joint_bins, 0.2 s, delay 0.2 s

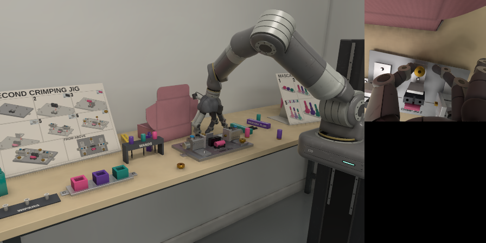R joints 7 52 -79 118 51 64 35, 257 -489 896, 4 -24 -97, -99 -16 -1, 41, tips 0 -37 177, 30 122 159, 0 27 178, -30 123 159. Torso joints 690. Base. Camera 1046 458 1283, -56 -79 -27, -82 58 0

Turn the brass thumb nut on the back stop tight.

107 123 118 150 131 122 126 56 128 127 129 128 128 128 128 128 128 128 129 126 128 128 128 128
